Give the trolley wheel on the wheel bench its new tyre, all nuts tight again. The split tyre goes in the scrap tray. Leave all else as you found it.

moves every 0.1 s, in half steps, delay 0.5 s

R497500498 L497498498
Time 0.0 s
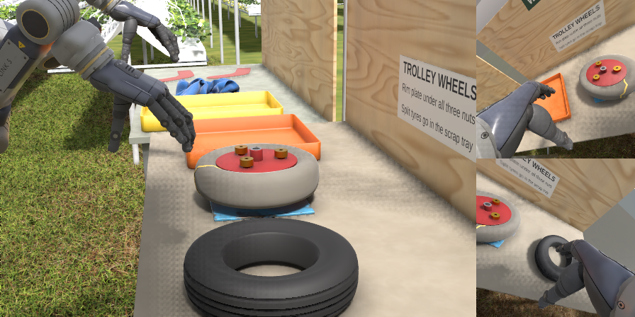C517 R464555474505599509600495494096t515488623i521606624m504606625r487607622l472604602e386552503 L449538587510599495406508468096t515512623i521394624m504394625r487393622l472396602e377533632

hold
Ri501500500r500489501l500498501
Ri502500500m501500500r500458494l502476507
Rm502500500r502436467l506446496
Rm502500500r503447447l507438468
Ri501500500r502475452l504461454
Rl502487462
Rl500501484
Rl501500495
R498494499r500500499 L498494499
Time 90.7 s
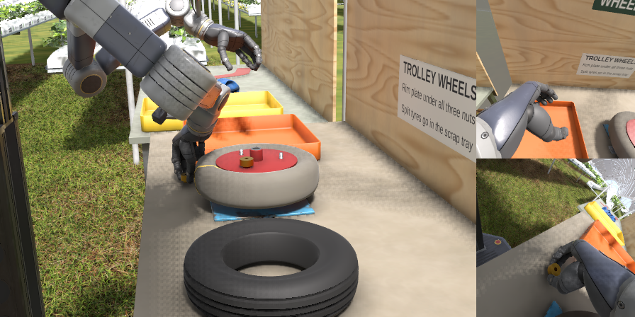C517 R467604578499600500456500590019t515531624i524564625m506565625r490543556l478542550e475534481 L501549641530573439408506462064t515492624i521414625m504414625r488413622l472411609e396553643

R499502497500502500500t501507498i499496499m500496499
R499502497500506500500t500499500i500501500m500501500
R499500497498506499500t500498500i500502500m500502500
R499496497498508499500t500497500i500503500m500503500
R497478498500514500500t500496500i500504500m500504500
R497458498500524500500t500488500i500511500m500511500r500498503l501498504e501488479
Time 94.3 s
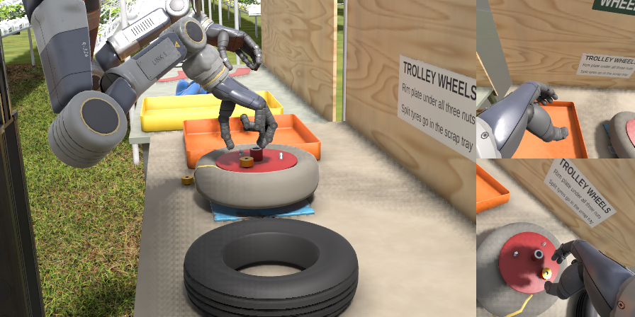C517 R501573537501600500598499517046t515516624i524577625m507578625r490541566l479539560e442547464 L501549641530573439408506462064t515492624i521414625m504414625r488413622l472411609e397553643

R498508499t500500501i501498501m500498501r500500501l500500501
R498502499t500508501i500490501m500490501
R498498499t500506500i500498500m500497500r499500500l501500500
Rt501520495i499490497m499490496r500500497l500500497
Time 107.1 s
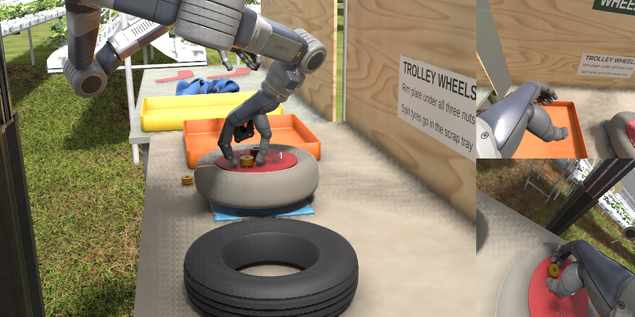C517 R501582537500600499402500517035t514522624i523572625m506572625r490540558l478540553e488508480 L501549641530573439408506462064t515492624i521414625m504414625r488413622l472411609e396553643

R499496502501594498500r500500502
R500496500500582500500r500500502l501500501
R504498500500578500500r500500502e465504477
R509500501500576500500e445556491
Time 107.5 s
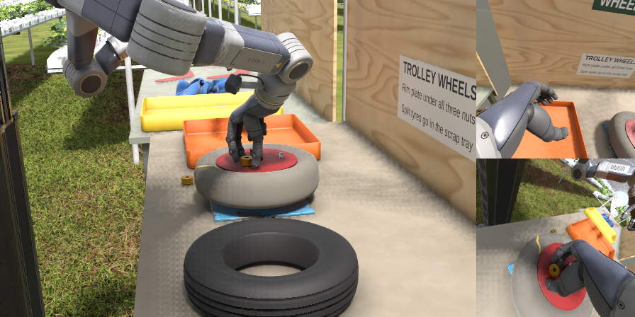C517 R501581537499600500443500582036t515521625i523572625m506572625r490540562l478539557e474513459 L501549640530573439408506462064t515492624i521414625m504414625r488413622l472411609e396553643

R509502501500578500500e437584504
R503502499498580499500t500506500i500495500m500502501e440592523
R497502498496586500500i500490500m500501500
R494502499497594501500t500506500
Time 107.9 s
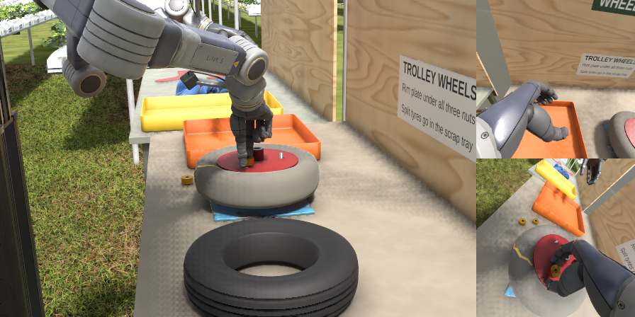C517 R500581536499600500520500598035t515521625i523572625m507569624r490540565l479539559e462511446 L501548640530573439408506462064t515492624i521414625m504414625r488413622l472411609e397553643

R494502499498586499500t500506500i500495500
R497502498498568499500i500501500
R499502497497526501500t501507498i499496499m500497499
R499502497497478501500t502515495i499490497m500492498r500500497l500500498
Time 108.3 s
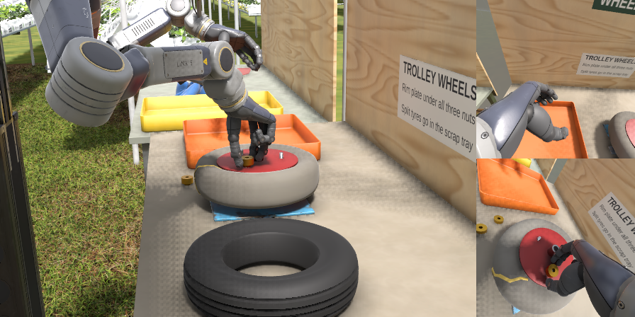C517 R502581537499600501565500576035t515522625i523571625m506572625r490540566l479539559e449526447 L501549640530573439408506462064t515492624i521414625m504414625r488413622l472411609e397553643

R502500497498438499500t503517494i499489497m500492498
R502498497500416500500t502520494i499489497m500493498r500500497l501500497
R505496496500408500500t502522492i498488496m500494498r500500497
R503496499500412500500t501525490i497486495m500493497r500500497l501501497
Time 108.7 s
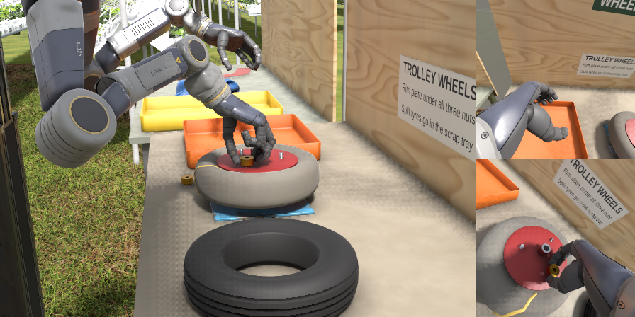C517 R501581537500600501597500523026t514528625i524565626m506572625r490540566l479539559e439545461 L501549641530573439408506462064t515492624i521414625m504414625r488413622l472411609e397553643

R503498499503420499500t502527489i497484494m500492497r500500497
R502498501503424499500t501527489r500500497l500500498
R502498501501422498500r500500497l500500498
R499498502503420499500l500500498
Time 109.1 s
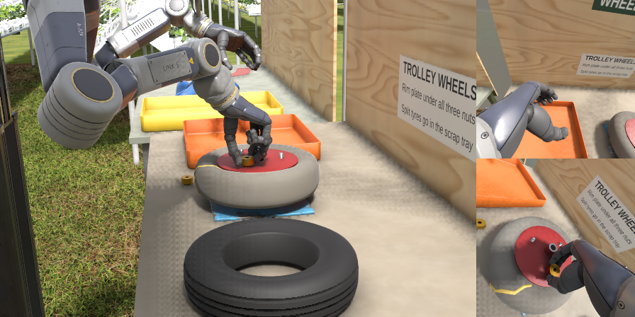C517 R501581537499600500581501558020t516530624i524564625m506566624r490540563l479539557e444535451 L501549641530573439408506462064t515492624i521414625m504414625r488413622l472411609e397553643

R498498503502414501500
R499500502500400500500r499501499l500501498
R499500502500386500500e578496576
R501500503502380501500e584482589
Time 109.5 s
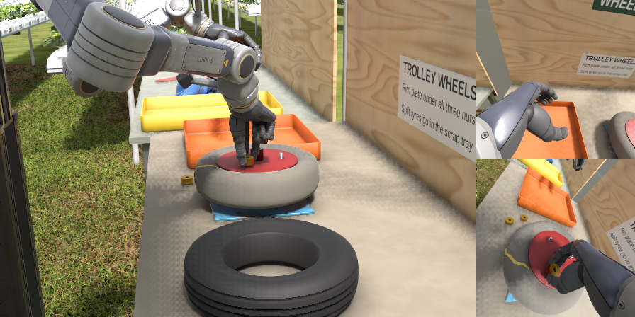C517 R501581536499600499526501597019t516531624i525564625m506565623r491540560l479540554e458515445 L501549640530573439408506462064t515492624i521414625m504414625r488413622l472411609e397553643

R500500504502378501500r500501499l500501499
R498500503502378501500e570474605
R498500503502378501500
R496500502500380500500r500502499e547470598
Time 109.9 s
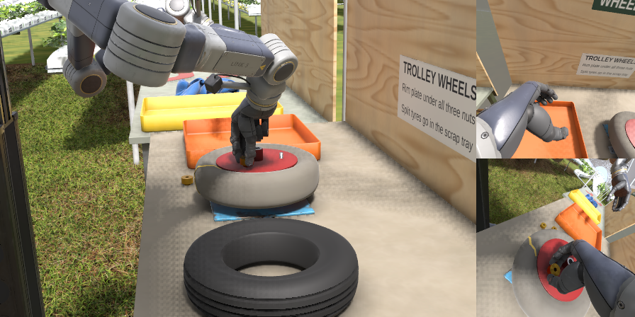C517 R501581536500600499469501595019t515531624i525563625m506566624r490540558l479540552e468515453 L501548640530573439408506462064t515492624i521414625m504414625r488413622l472411609e397553643

R495500501500386500500t501519494i498489497m500494498r500501500
R495500501500408500500t500506498i499497499m500498499e522476562
R495502501501436503500t500499500i500501500m500501500r500499500
R496502500501466503500t500498500i500502500m500503500r500499500
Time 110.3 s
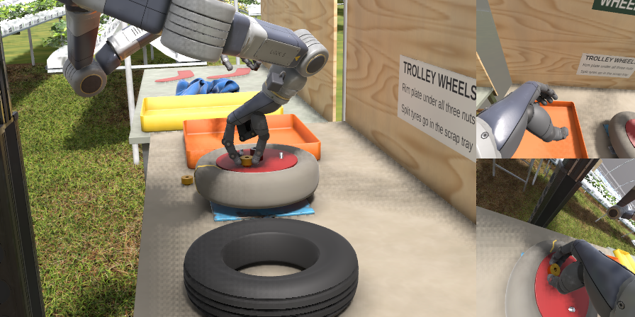C517 R502581536500600500406500535019t515531624i525563625m506566623r490541557l478542551e484511473 L501549641530573439408506462064t515492624i521414625m504414625r488413622l472411609e396553642

Rt499497500i500503500m500504500
R496500500500496500500t499496500i500505500m500505501r500500501l500500501
Rt499493500i500506500m500504501r500500503l500499503
Ri499505500m500502501r500499504
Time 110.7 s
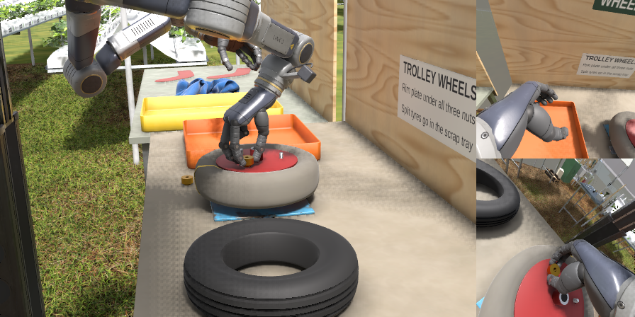C517 R502581537500600500410500457020t515530624i525564625m506566623r490542556l478542551e492505489 L501549641530573439408506462064t515492624i521414625m504414625r488413622l472411609e396553643

R498498499500506500500t500497500m500500501r500499507l501498506
R498498499500526500500m500500501l500499504
R499500497500552500500l500500503
R499500497501584498500r500500502l500500502e485518451
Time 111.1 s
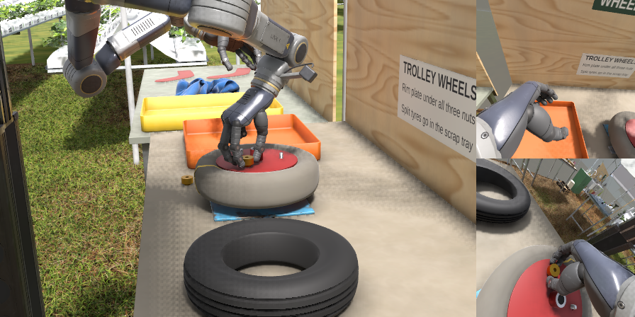C517 R501581537499600500417499444029t515526624i525568625m506571624r490541557l478542551e492504492 L501549641530573439408506462064t515492624i521414625m504414625r488413622l472411609e396553643

R499498497501608498500r500500502
R498498496500616500500e462524412
R498498496500618500500l500500501
R497498498500618500500e437524402
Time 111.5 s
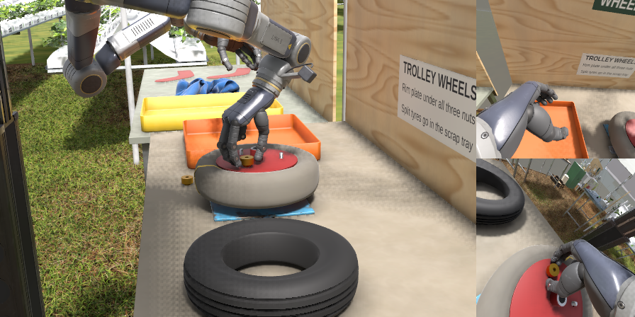C517 R501581537499600500413499451036t515521624i524572625m506572625r490540563l479540556e492505491 L501549641530573439408506462064t515492624i521414625m504414625r488413622l472411609e396553643

R496498500500618500500
R496498500500618500500l501499501e420516411
R496496500500616500500
R497496501500602500500e438494440
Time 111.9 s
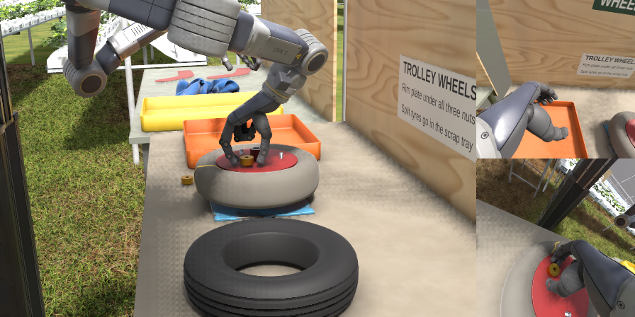C517 R502581537500600499406500533036t515521624i524572625m507572625r490540566l478540558e486510476 L501549641530573439408506462064t515492624i521414625m504414625r488413622l472411609e396553642

R499498502501588498500
R503498499501582498500e458506473
R507498500500580500500e453536486
R507500500500578500500m498505501
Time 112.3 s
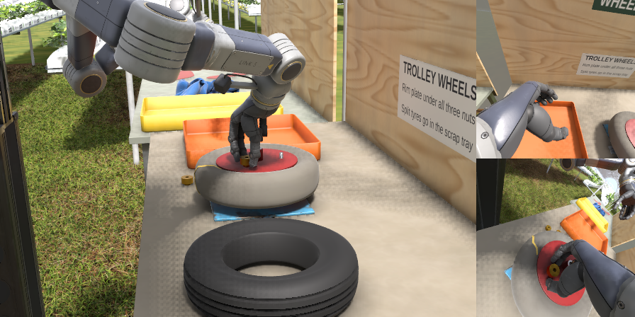C517 R501581537500600499467501594036t515522624i524572625m506572625r490540566l479539559e471515456 L501549640530573439408506462064t515492624i521414625m504414625r488413622l472411609e396553642

R504502500500580500500t500504500i500495500m499502501
R497502501497586501500t500508500i500492500
R494502499497594501500t501508499i500497500m500495499r500500499l500500499
R495500497498588499500t500502500i500497500m500496500r499500500l500501500
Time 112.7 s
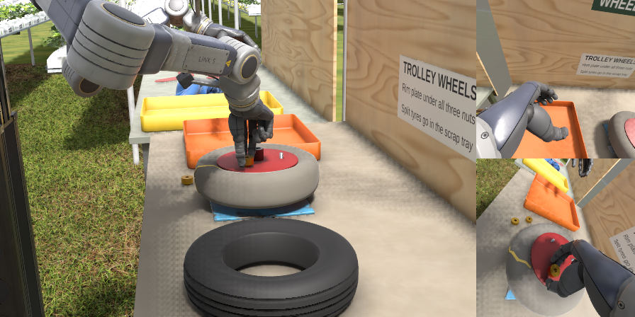C517 R500580536500600500532500595034t515522624i524572625m507569625r490540566l479539560e458514446 L501548640530573439408506462064t515492624i521414625m504414625r488413622l472411609e397553643

R496502500498570499500t500497500i500496500m500495500
R498504499497530501500m500496500r500500501
R499502497497482501500i499500500m500495500
R500500496497442501500t501509498i499496498m500496498r500500499l500500499
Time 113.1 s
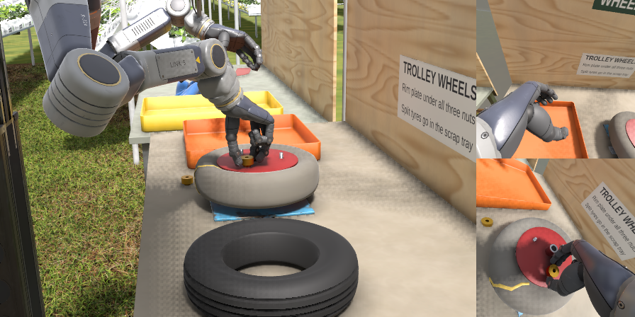C517 R501581537499600500581501559028t515526624i524567625m506571626r490540566l479539560e447530449 L501549641530573439408506462064t515492624i521414625m504414625r488413622l472411609e397553643

R498500496500418500500t502521495i499491497m500492497r500500497l500500497
R499498497502408501500t503531489i498485495m500488494
R498496499502414501500t502528490i498485495r500500497
R499498502502422501500t502527490i497483494m500486494r500500497l501501498
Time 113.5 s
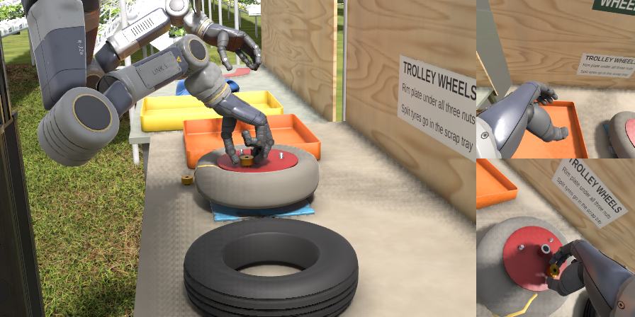C517 R501581537500600501597500526025t515525624i524564626m506566625r490540566l479540560e440545461 L501549641530573439408506462064t515492624i521414625m504414625r488413622l472411609e397553643

R499498502500424500500l501501498
R497498501501424498500r500500497l501501498
R497498501503424499500m499487494r500500497l500500498
R495498501503422499500
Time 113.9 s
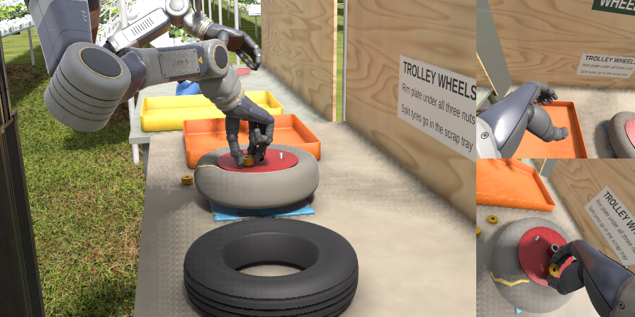C517 R501581537499600500571501571019t516529624i524564625m506564625r490540564l478540557e448528448 L501548640530573439408506462064t515492624i521414625m504414625r488413622l472411609e396553643

R496500500500408500500t502528489i498484495r500501497l500500498
R498500499500392500500
R498502499502382501500e580490585
R498502499502380501500r500501499l500501498
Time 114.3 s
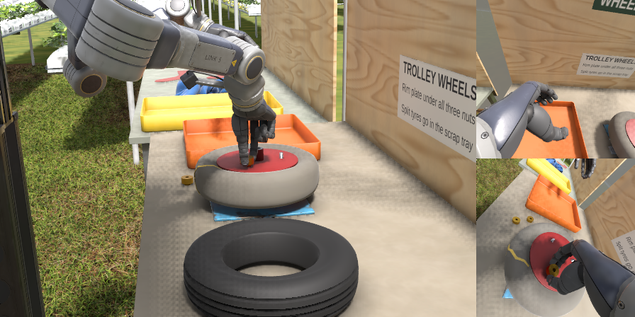C517 R501581537500600499514501599019t516529624i523563625m507563625r490540561l479541555e461512446 L501549641530573439408506462064t515492624i521414625m504414625r488413622l472411609e396553643

R498502499501380498500e571476600
R498502499499380497500
R498502499499380497500i497484494r499501499e548472599
R498502499498382499500t501524491i497486495m500489495
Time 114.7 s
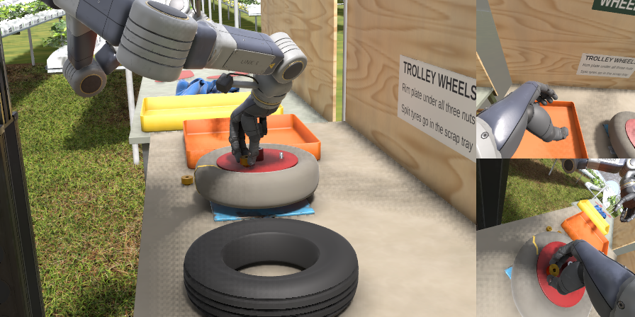C517 R501581537499600500444500583019t516529624i524563625m506563624r490541557l479541553e471514456 L501549640530573439408506462064t515492624i521414625m504414625r488413622l472411609e396553643

R498502499498402499500t500510497i499494498m500495498r500501500e523476567
R498502499500430500500t500499500i500501500m500501500r501499501
R499502497501478498500t500498500i500502500m500502500
R499502497499528497500t499497500i500502500m500503500
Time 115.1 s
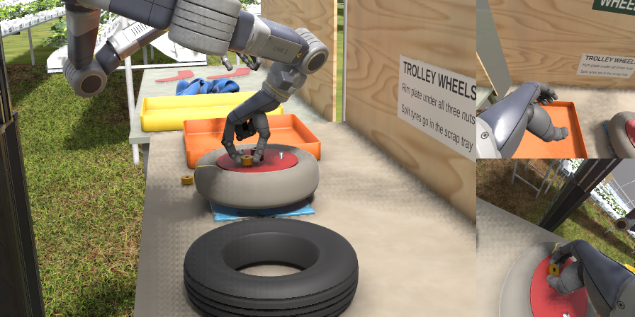C517 R501581537500600501400499508018t516529624i524563625m506563624r490542557l478542551e486509477 L501549641530573439408506462064t515492624i521414625m504414625r488413622l472411609e396553642

R498502496498572499500t499496500i500503500m500504500e488514461
R500502496500602500500t499493500i500507500m500507500r500499502l500499503
R500500496500616500500t499495501r499501504e465524414
R498498496500618500500i499504500r499499506l501498506
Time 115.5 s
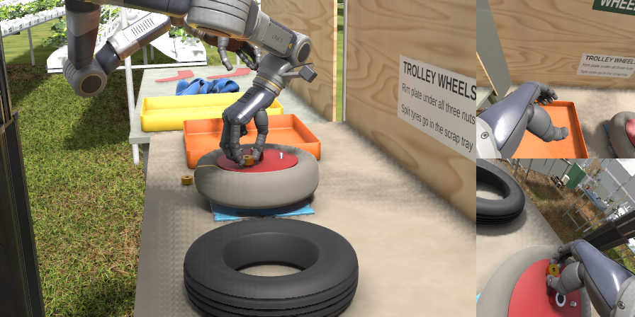C517 R501581537499600500415499448022t517528624i524565626m506564625r490542557l478542551e492505491 L501549641530573439408506462064t515492624i521414625m504414625r488413622l472411609e396553642

R496498495498618499500m500501501r500499504e440524402
R495498497498618499500r500500502l500500503
R496498500501618498500r500500502l500500502e422516407
R497498501501618498500r500500502l500500502
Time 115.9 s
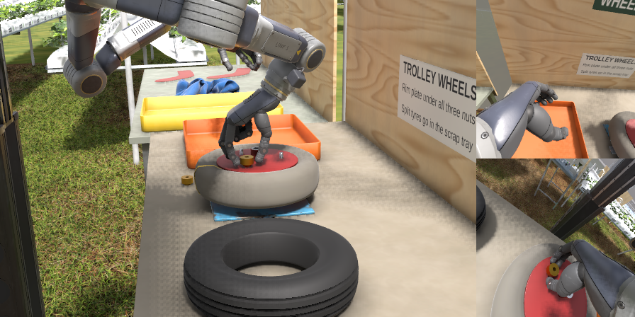C517 R502581537499600500400499505032t515523624i524570626m506570625r491541558l478541552e489508483 L501549641530573439408506462064t515492624i521414625m504414625r488413622l472411609e396553643

R497496501500606500500r500500502e435500438
R497496501500590500500r500500502
R500498500500580500500l500500501
R507498500500578500500m499502500e460518481
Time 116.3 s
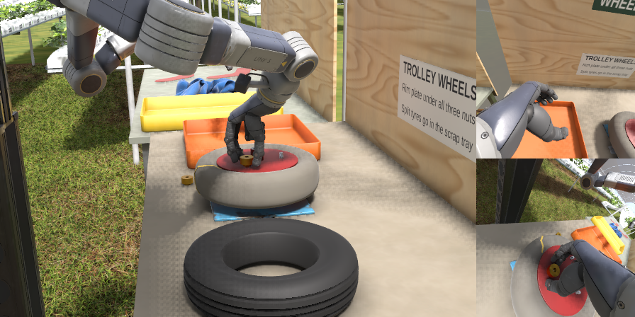C517 R501581537500600499441500581037t515521625i523573626m506572626r490540563l478540557e476513462 L501549641530573439408506462064t515492624i521414625m504414625r488413622l472411609e396553642

R507500500500576500500m499505501
R504502500498576499500t500502500i500498500m499502501e452566506
R498504499497580501500t500507500i500490500m500496501
R497502498498588499500i500492500m500495500
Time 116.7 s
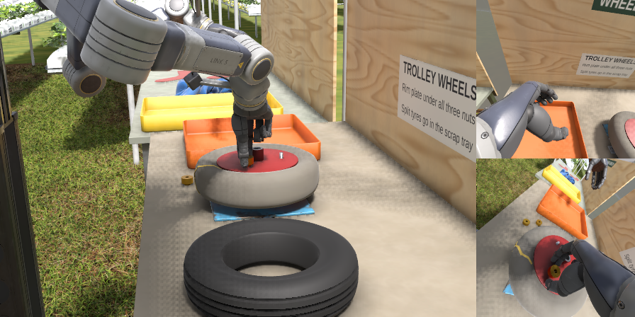C517 R500581537499600500512501599035t515521625i523573626m507569625r490540565l479540559e462513448 L501548640530573439408506462064t515492624i521414625m504414625r488413622l472411609e396553643

R495500497498590499500t500506500i500494500m500494500
R494502499498580499500i500496500m500494500
R497504498497554501500t501510497i500494498m500495498r500500499l501500499
R499502497497506501500t502520493i498489496m500491495r500500497l501500498
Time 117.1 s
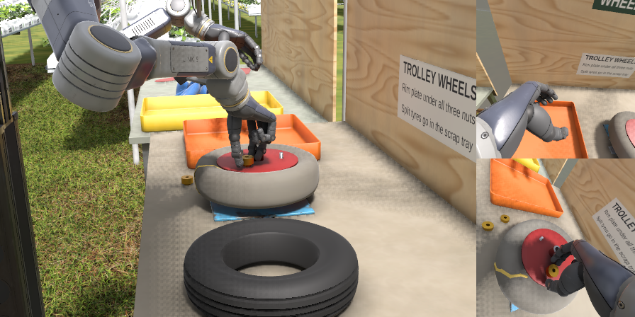C517 R502581537499600500564500577035t515521625i523572626m506572626r490540566l478539560e453521446 L501549640530573439408506462064t515492624i521414625m504414625r488413622l472411609e397553643

R500500496497462501500t504530487i497485494m499485492l501500497
R500498496500428500500t503530488m499487494r500500497
R502498497500410500500i498486495m499487494r500500497l500500498
R502496497500410500500t500529489m500487495r500500497l500500498
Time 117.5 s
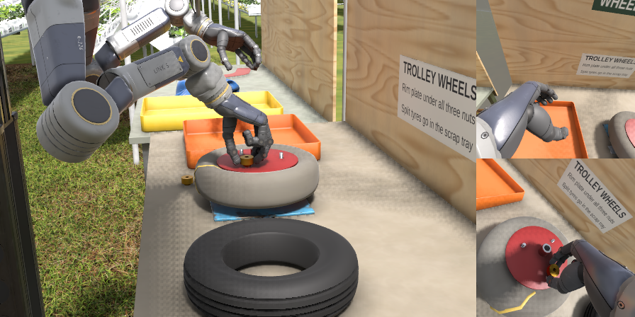C517 R501581537500600501596500527023t515527625i524565626m506566626r490540566l478539560e441542458 L501548641530573439408506462064t515492624i521414625m504414625r488413622l472411609e396553643

R501496498500418500500i498485495r500500497l500500498
R503496499503424499500
R503498499503426499500r500501497l500501498
R500498500501424498500
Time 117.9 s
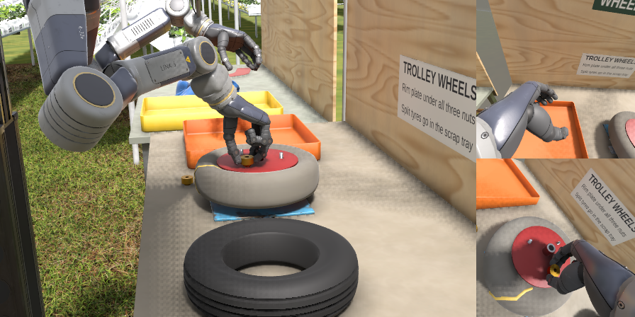C517 R501581537499600500582501557019t517530624i523563625m505564624r490540563l479540557e444537453 L501549641530573439408506462064t515492624i521414625m504414625r488413622l472411609e397553643

R500498500501422498500
R500498500503414499500t499529488r499501498l500501498
R500500500502398501500
R502500501502386501500e579496579
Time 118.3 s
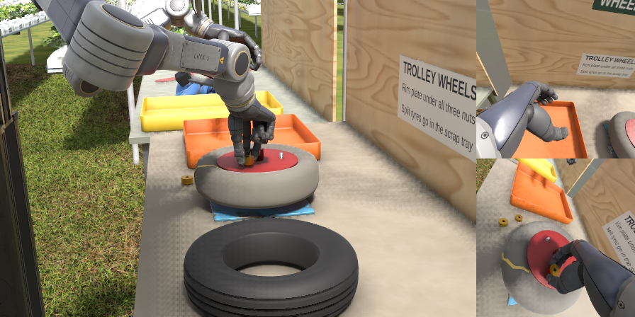C517 R501581537499600499535501594019t517530624i523563625m506564625r490540560l479540554e457515445 L501549641530573439408506462064t515492624i521414625m504414625r488413622l472411609e397553643

R502500501502380501500t499528489m500486494r500501499
R501500503503378499500e578476600
R501500503503378499500
R500500504500380500500e556472605
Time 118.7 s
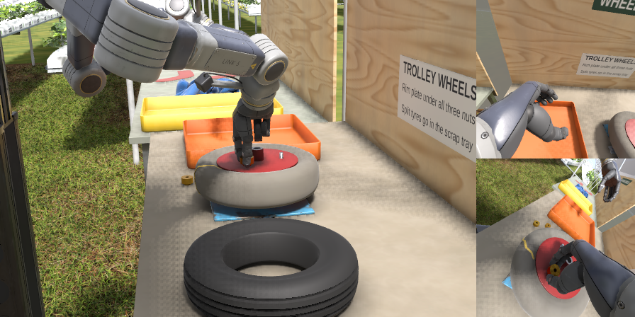C517 R501581536500600499474500597018t517530624i523563625m506564625r490541557l478541552e465513450 L501549640530573439408506462064t515492624i521414625m504414625r488413622l472411609e396553643

R498502503500380500500
R498502503500388500500t499518494i499491497m500491496e530474583
R498502503500412500500t500503500i500499500m500498500
R496502502502442501500t500499500i500501500m500501500
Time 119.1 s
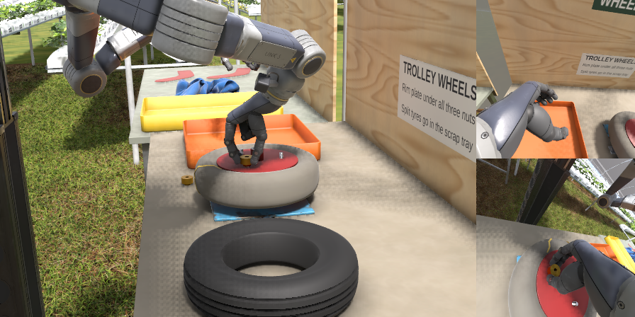C517 R501581536500600500409500541019t516530624i523563625m506565625r490542556l478541551e482511468 L501549640530573439408506462064t515492624i521414625m504414625r488413622l472411609e397553643

R495502501502472501500t500498500i499502500m500502500
Rt499497500i499503500m500504500
R497500501t499495500i500506500m500507500r500499501l500499501
Rt499493500i500508500m500505500r500497503l500499504
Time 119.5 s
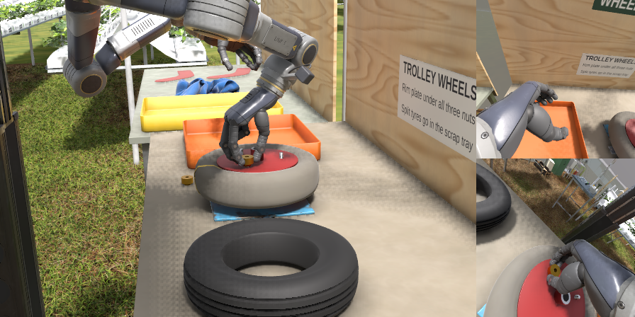C517 R502581536500600500408500460019t516530624i524563625m506565625r490542556l478541551e491505487 L501549641530573439408506462064t515492624i521414625m504414625r488413622l472411609e396553643

Rt499496500i500506500r500499506l500499503
Ri500503500r500499505l501498504
R498500499500508500500l501498503
R499500497500530500500i500499500r500500502l501499503e497504489
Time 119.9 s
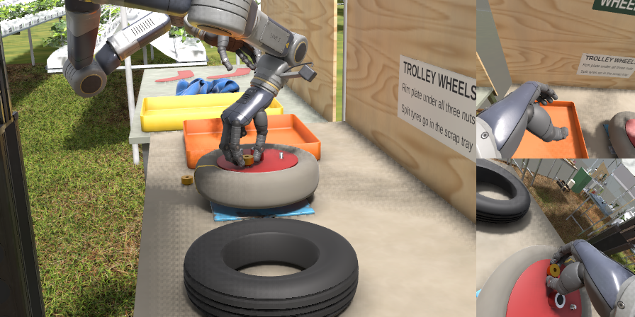C517 R501581537500600500417500444025t516526624i523566625m506567625r490542556l478541551e492504491 L501549641530573439408506462064t515492624i521414625m504414625r488413622l472411609e396553643

R499500497500558500500r500500502
R499498497500588500500r500500502l500500502e482518445
R498498496500610500500r500500502
R498498496500618500500r500500502e459526408
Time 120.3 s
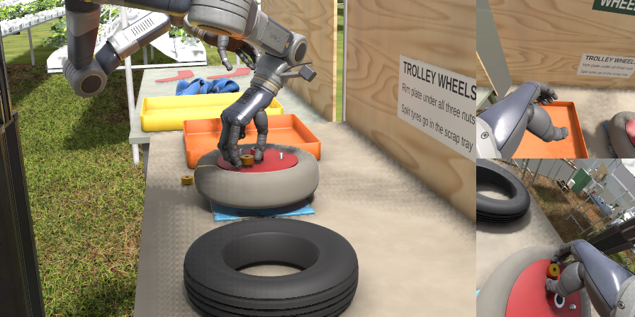C517 R501581537500600500417500444036t515521624i523573625m506572625r490540562l478539556e492504492 L501549641530573439408506462064t515492624i521414625m504414625r488413622l472411609e396553642

R497498498500618500500l500500501
R497498498500618500500e435522401
R497498498500618500500
R496498500500618500500e422510412
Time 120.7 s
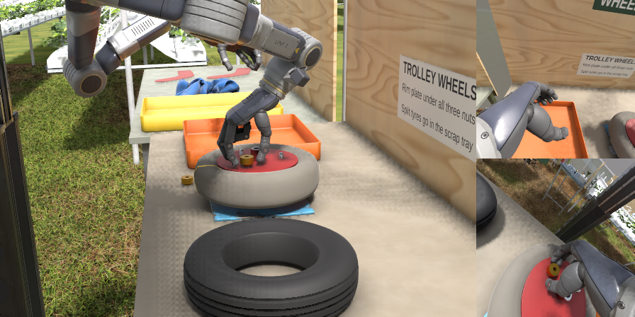C517 R502581537500600500400500493036t515521624i523572625m506572625r490540564l479539558e490506485 L501549641530573439408506462064t515492624i521414625m504414625r488413622l472411609e396553642

R496496502500612500500
R497496501500598500500
R500498500500586500500e462482461
R503498499501580498500e461504475
